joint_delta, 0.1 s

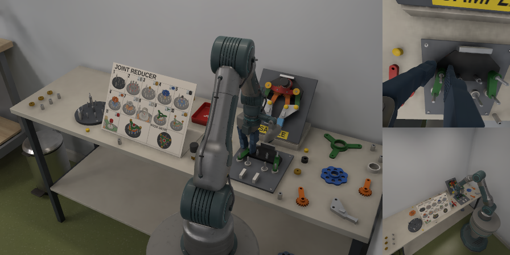R joints -20 29 114 -2 37 -156, 494 164 882, 1 -2 -100, -3 -100 2, 23. Torso joints 143. Base. Camera -568 -525 1911, 59 56 -59, 66 -75 -5

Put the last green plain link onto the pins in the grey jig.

R500495500500504500509 B500500500
